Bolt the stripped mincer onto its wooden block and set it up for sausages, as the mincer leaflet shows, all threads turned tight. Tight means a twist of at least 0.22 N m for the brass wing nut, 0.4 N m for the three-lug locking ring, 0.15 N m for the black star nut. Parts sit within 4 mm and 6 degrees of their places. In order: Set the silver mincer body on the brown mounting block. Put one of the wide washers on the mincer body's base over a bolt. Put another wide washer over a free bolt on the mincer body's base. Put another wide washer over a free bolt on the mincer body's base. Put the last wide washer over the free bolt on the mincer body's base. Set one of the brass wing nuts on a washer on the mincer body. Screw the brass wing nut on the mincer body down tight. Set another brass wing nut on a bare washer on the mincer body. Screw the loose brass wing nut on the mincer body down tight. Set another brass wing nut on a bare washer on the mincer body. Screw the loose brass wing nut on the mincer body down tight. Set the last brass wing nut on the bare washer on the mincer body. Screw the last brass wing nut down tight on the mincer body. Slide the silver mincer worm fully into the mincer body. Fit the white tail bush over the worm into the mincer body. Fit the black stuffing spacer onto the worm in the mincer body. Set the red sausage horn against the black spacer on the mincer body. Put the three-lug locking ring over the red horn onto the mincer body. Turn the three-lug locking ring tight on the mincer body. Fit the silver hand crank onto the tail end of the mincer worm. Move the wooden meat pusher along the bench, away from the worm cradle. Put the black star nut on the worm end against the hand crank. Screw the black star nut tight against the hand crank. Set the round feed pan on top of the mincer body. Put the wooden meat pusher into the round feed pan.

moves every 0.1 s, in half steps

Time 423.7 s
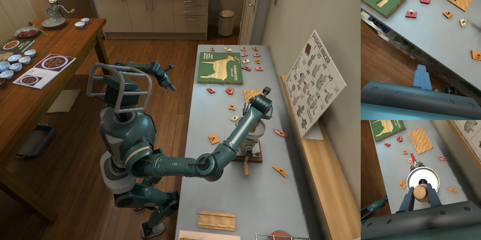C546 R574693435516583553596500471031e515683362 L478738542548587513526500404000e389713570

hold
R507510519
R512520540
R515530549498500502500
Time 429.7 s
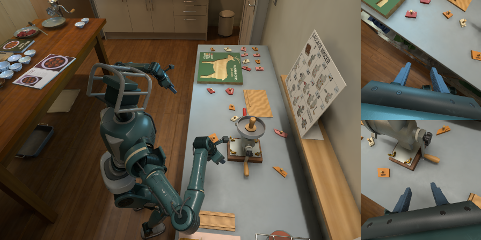C546 R535739410542587526552500415050e492706324 L478738542548587513526500404050e389713570

hold
hold
hold
hold
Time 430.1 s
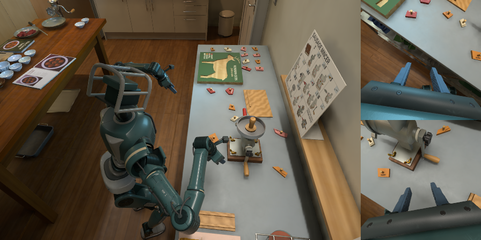C546 R535739410542587526552500415050e492706324 L478738542548587513526500404050e389713570

hold
hold
hold
hold
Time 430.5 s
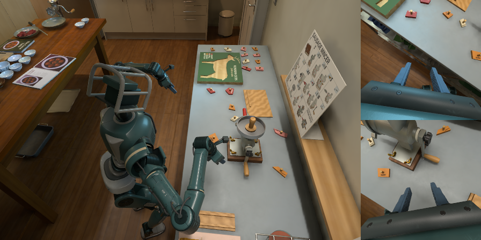C546 R535739410542587526552500415050e492706324 L478738542548587513526500404050e389713570

done
